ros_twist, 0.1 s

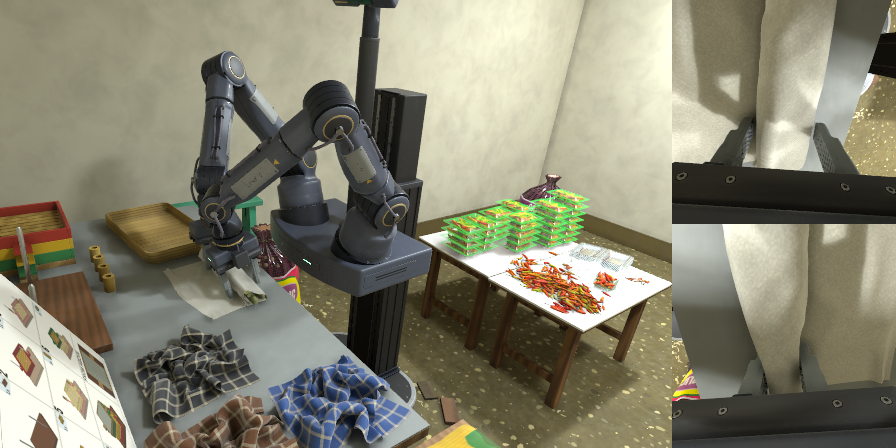R 408 -42 796, 0 0 -100, 100 3 0, 27. L 402 108 805, -24 -1 -97, -97 -3 24, 64. Base. Camera 836 997 1390, -57 -72 -39, -80 59 7

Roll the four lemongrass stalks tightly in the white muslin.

right_twist: {linear: {x: 0.000, y: 0.000, z: 0.000}, angular: {x: 0.00, y: 0.00, z: 0.00}}
right_gripper: {position: 0.022}
left_twist: {linear: {x: 0.008, y: 0.006, z: -0.026}, angular: {x: 0.02, y: -0.60, z: 0.00}}
left_gripper: {position: 0.064}
cmd_vel: {linear: {x: 0.000, y: 0.000}, angular: {z: 0.00}}
